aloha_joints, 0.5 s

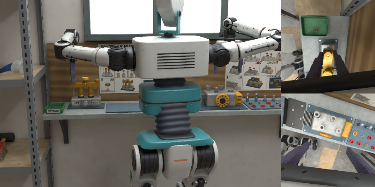R joints 13 100 7 122 -71 102 -147, 311 -401 221, 0 0 -100, 0 -100 0, 128. L joints 94 53 -85 65 -91 99 -76, 545 433 159, 0 0 -100, 100 4 0, 34. Torso joints 329. Base. Camera -1679 457 631, 95 -18 -25, -19 -98 -1
[1.649, 0.923, -1.481, 1.136, -1.592, 1.732, -1.321, 0.26, 0.231, 1.740, 0.123, 2.127, -1.236, 1.779, -2.560, 1.00, 0.329, 0.000, 0.000, 0.000]

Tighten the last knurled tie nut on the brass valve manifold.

[1.640, 0.921, -1.465, 1.133, -1.600, 1.739, -0.906, 0.17, 0.230, 1.740, 0.123, 2.127, -1.236, 1.778, -2.560, 1.00, 0.329, 0.000, 0.000, 0.000]
